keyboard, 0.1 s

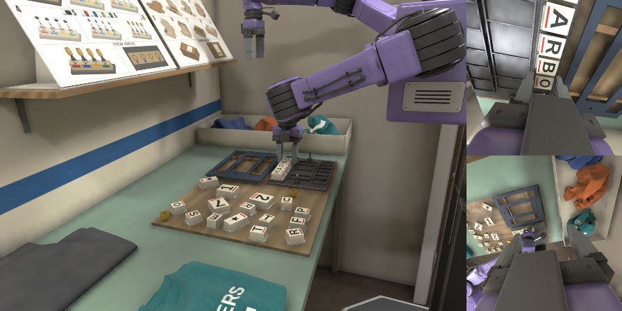R 78 53 1259, 0 100 0, 44 0 90, 94. L 171 407 1086, 0 100 0, -92 0 39, 42. Base. Camera 452, -2 33 94, 100 5 0

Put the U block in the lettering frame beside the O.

L> r6 z6
